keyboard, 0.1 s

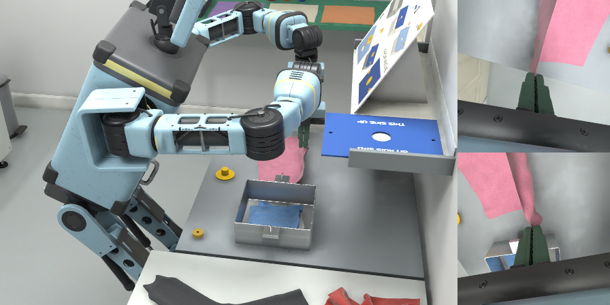R 187 893 1456, 0 100 0, 99 0 -13, 2. L 218 893 1717, 0 100 0, -99 0 13, 2. Base. Camera 1041, -1 53 85, 100 2 0

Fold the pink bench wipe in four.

R> a5 f5 w1 x2 L> a6 f5 w1 z3
